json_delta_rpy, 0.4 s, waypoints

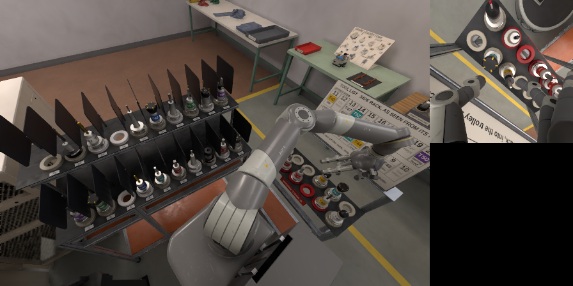R -119 -659 1070, 0 1 -100, 85 53 1, 62, tips 0 -44 176, 30 123 159, 0 42 178, -30 125 157. Base. Head -40 52. Camera -3 107 1842, 47 -40 -79, -64 -77 0

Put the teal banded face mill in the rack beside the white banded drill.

{"arm": {"position": {"x": -33.6, "y": -12.5, "z": -34.0}, "rotation": {"roll": -0.7, "pitch": 0.0, "yaw": -7.3}, "grip": 0.42, "thumb": {"thumb_x": 0.0, "thumb_y": -0.7, "thumb_z": 0.0}, "index": {"index_x": 0.0, "index_y": 2.8, "index_z": -2.1}, "middle": {"middle_x": 0.0, "middle_y": 0.2, "middle_z": 0.1}, "ring": {"ring_x": 0.0, "ring_y": 0.1, "ring_z": -0.1}}}
